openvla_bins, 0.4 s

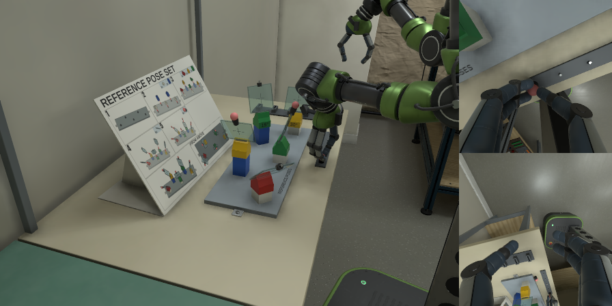R 466 -353 1451, -2 93 38, 87 19 -45, 54, tips 0 -36 145, 12 35 146, -12 35 146. L 264 2 1098, 0 88 47, 76 -31 57, 5, tips 0 10 142, 12 -11 145, -12 -13 145. Base. Camera 550, 0 -88 -47

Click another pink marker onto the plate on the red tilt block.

128 128 128 128 128 128 110 128 128 128 128 128 128 128 128 128 127 98 107 128 115 128 0 128 128 128 128 128 128 128 128 128 128 128 128
